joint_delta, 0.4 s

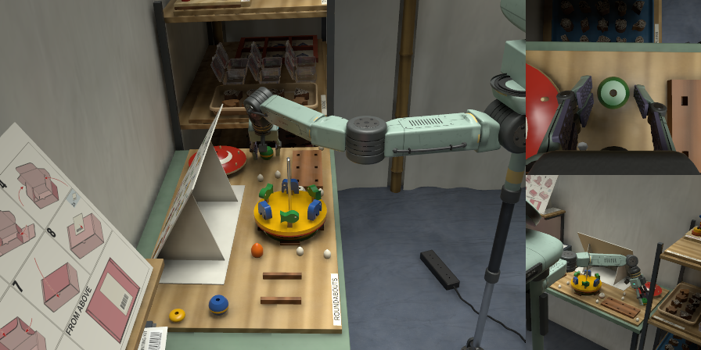R joints -6 90 92 64 69 68 -134, 786 -400 42, -8 -46 -88, -98 18 0, 58. Torso joints 608. Base. Camera 935 1151 916, -7 -85 -53, -99 12 -6

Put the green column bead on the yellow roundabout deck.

R500500500500500500500478 B500500500
